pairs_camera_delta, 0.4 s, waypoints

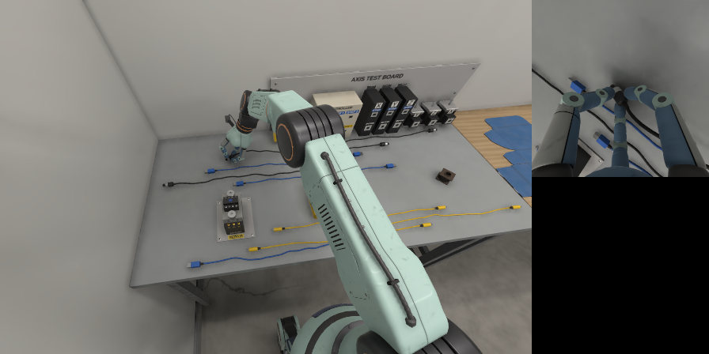R -135 -83 883, -39 59 71, 91 12 39, 16, tips 0 -18 145, 14 7 145, -13 7 146. Base. Head -8 54. Camera 1542, 0 -59 -81

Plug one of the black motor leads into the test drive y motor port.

position x=+3 y=-1 z=-40 rotation rx=+0.0 ry=+0.0 rz=+0.0 grip=-15 thumb thumb_x=+0 thumb_y=+6 thumb_z=-2 index index_x=-10 index_y=-3 index_z=-4 middle middle_x=+10 middle_y=-6 middle_z=-5 | base forward=+0 left=+0 turn_left=+0.0
